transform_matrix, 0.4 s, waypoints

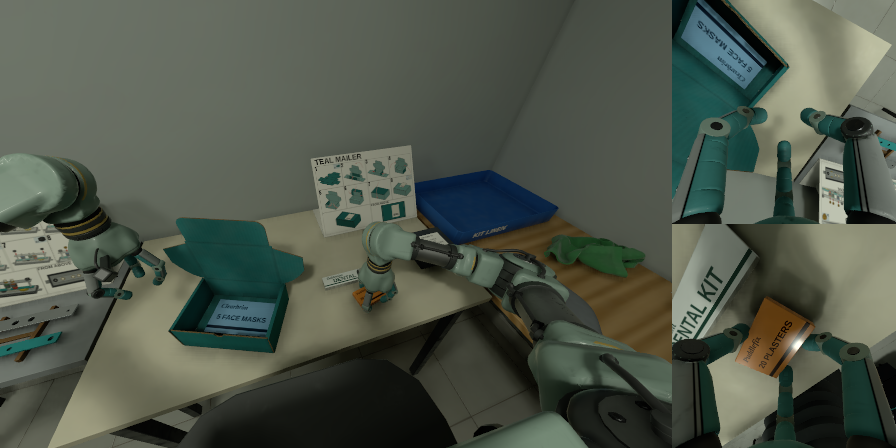R 427 -216 825, 0 0 -100, -97 -26 0, 58, tips 0 -50 146, 24 17 145, -25 17 145. L 488 309 1010, 0 0 -100, -82 58 0, 44, tips 0 30 146, 26 -15 147, -26 -15 146. Base. Camera 108 -21 1413, 74 -19 -65, -25 -97 0
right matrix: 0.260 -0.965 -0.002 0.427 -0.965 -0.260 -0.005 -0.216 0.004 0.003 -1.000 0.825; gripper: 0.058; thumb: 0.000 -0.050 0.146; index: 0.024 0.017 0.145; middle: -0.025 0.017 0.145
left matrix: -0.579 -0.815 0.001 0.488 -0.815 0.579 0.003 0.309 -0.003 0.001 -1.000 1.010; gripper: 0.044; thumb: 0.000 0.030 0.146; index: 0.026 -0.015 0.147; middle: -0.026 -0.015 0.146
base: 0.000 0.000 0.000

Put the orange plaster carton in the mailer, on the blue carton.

right matrix: 0.213 -0.977 -0.004 0.401 -0.977 -0.213 -0.003 -0.195 0.002 0.005 -1.000 0.909; gripper: 0.043; thumb: 0.000 -0.032 0.143; index: 0.025 0.004 0.143; middle: -0.028 0.005 0.144
left matrix: -0.579 -0.815 0.002 0.488 -0.815 0.579 0.002 0.309 -0.003 0.000 -1.000 1.010; gripper: 0.045
